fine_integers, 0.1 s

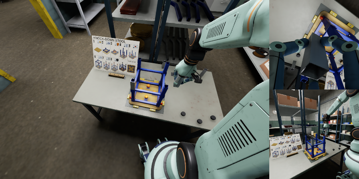R 334 -125 324, 0 1 -100, 43 90 0, 27, tips 0 -20 145, 20 10 145, -20 9 145. Base. Camera 41 195 783, 54 -12 -84, -21 -98 0
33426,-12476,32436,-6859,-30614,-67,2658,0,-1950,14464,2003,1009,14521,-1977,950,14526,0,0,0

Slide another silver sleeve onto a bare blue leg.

33717,-8745,34536,-6800,-30580,-169,1208,0,-1342,14202,612,493,13920,-581,440,13924,17,19,0
